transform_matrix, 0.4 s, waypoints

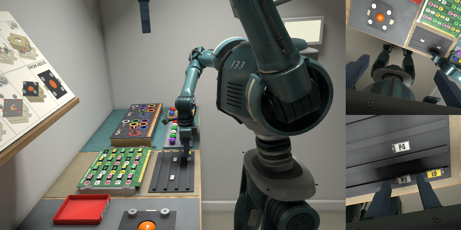R 237 -280 914, 1 0 -100, -15 -99 0, 43. L 352 0 1438, 0 0 -100, 0 -100 0, 110. Base. Camera 339 830 1482, -5 -94 -34, -100 7 -7
right matrix: 0.989 -0.150 0.007 0.237 -0.150 -0.989 0.003 -0.280 0.007 -0.004 -1.000 0.914; gripper: 0.043
left matrix: 1.000 0.000 0.000 0.352 0.000 -1.000 -0.001 0.000 0.000 0.001 -1.000 1.438; gripper: 0.110
base: 0.000 0.000 0.000

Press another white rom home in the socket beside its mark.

right matrix: 0.989 -0.149 0.003 0.231 -0.149 -0.989 0.005 -0.277 0.002 -0.005 -1.000 0.908
left matrix: 1.000 0.000 0.001 0.353 0.000 -1.000 -0.001 0.000 0.001 0.001 -1.000 1.438
